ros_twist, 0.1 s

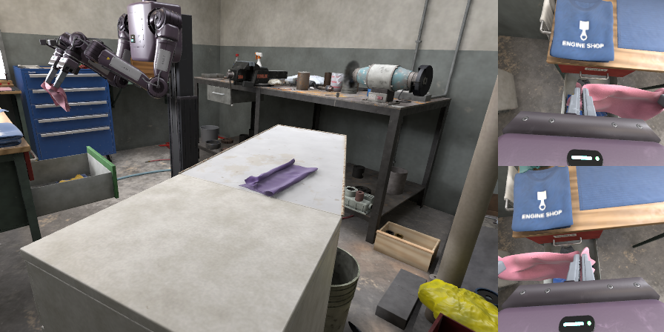R 534 -79 1005, 55 0 -84, 0 -100 0, 3. L 533 89 1003, 55 0 -84, 0 -100 0, 4. Base. Camera 819 1631 1160, -63 -69 -34, -75 66 4

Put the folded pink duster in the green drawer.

right_twist: {linear: {x: 0.005, y: 0.002, z: -0.103}, angular: {x: 0.00, y: 0.00, z: 0.00}}
right_gripper: {position: 0.001}
left_twist: {linear: {x: 0.002, y: -0.004, z: -0.102}, angular: {x: 0.00, y: 0.00, z: 0.00}}
left_gripper: {position: 0.003}
cmd_vel: {linear: {x: 0.000, y: 0.000}, angular: {z: 0.00}}
